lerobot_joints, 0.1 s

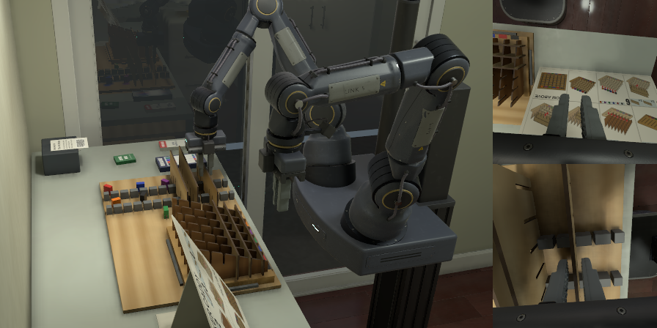R joints 32 28 24 117 -47 43 -64, 389 -285 83, 0 1 -100, -100 0 0, 16. L joints -16 3 -21 91 -19 85 -4, 389 331 345, 0 0 -100, 1 100 0, 14. Torso joints 589. Base. Camera 780 1313 987, -27 -84 -47, -96 29 4
{"right_j1.pos": 31.5, "right_j2.pos": 27.6, "right_j3.pos": 23.6, "right_j4.pos": 117.3, "right_j5.pos": -46.9, "right_j6.pos": 43.3, "right_j7.pos": -63.8, "right_grip.pos": 14, "left_j1.pos": -15.8, "left_j2.pos": 3.1, "left_j3.pos": -20.7, "left_j4.pos": 91.1, "left_j5.pos": -19.1, "left_j6.pos": 84.6, "left_j7.pos": -3.7, "left_grip.pos": 13, "t1.pos": 588.8, "forward.pos": 0.0, "left.pos": 0.0, "turn_left.pos": 0.0}

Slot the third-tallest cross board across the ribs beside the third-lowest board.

{"right_j1.pos": 31.3, "right_j2.pos": 28.0, "right_j3.pos": 23.5, "right_j4.pos": 116.9, "right_j5.pos": -46.9, "right_j6.pos": 44.0, "right_j7.pos": -63.8, "right_grip.pos": 0, "left_j1.pos": -15.8, "left_j2.pos": 3.1, "left_j3.pos": -20.7, "left_j4.pos": 91.0, "left_j5.pos": -19.1, "left_j6.pos": 84.6, "left_j7.pos": -3.7, "left_grip.pos": 13, "t1.pos": 588.8, "forward.pos": 0.0, "left.pos": -0.1, "turn_left.pos": 0.0}
